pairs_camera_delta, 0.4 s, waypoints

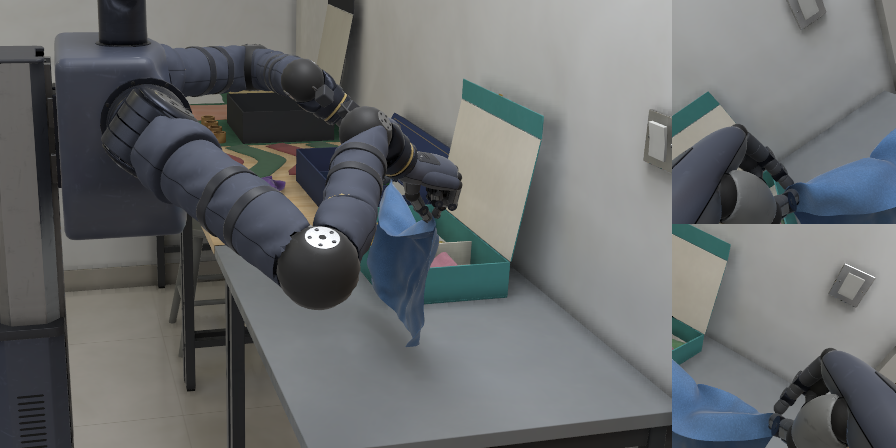R 147 -16 1584, 9 77 63, 91 -32 26, 0, tips 16 40 123, 17 55 124, 7 44 65, -10 42 58, -22 41 53. L 91 -83 1785, 24 95 21, -96 26 -9, 0, tips 16 -40 123, 16 -55 124, 7 -45 65, -10 -42 58, -21 -41 53. Base. Camera 1556, 2 -95 -31

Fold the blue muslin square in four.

R: position x=+0 y=+0 z=+0 thumb thumb_x=+0 thumb_y=+3 thumb_z=-1 index index_x=+1 index_y=-3 index_z=-1 middle middle_x=+0 middle_y=+0 middle_z=+0 ring ring_x=+0 ring_y=+0 ring_z=+0 little little_x=+1 little_y=+0 little_z=-1 | L: position x=+0 y=+0 z=+0 rotation rx=-0.1 ry=+0.1 rz=+0.0 thumb thumb_x=-1 thumb_y=-3 thumb_z=-1 index index_x=+0 index_y=+2 index_z=+0 middle middle_x=+0 middle_y=+0 middle_z=+0 ring ring_x=+0 ring_y=+0 ring_z=+0 little little_x=+0 little_y=+0 little_z=+0 | base forward=+0 left=+0 turn_left=+0.0
